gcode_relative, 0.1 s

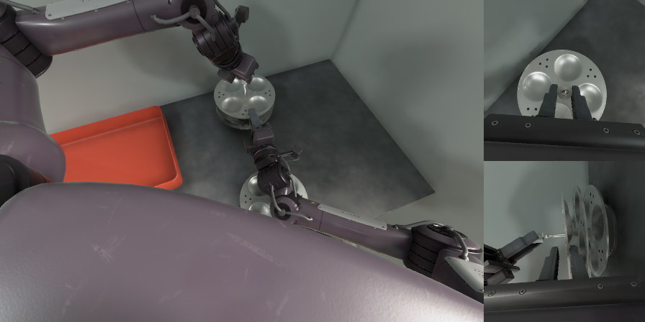R 499 124 854, 84 54 -3, -3 -1 -100, 17. L 570 174 920, 48 -13 -86, -26 -97 0, 21. Base. Camera 114 22 1368, 41 14 -90, 33 -94 0

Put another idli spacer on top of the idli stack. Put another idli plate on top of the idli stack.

T1 G91 G1 X-2.0 Y-1.5 Z0.0
T2 G91 G1 X0.0 Y0.0 Z0.0 A0.0 B0.0 C0.0 S0.0
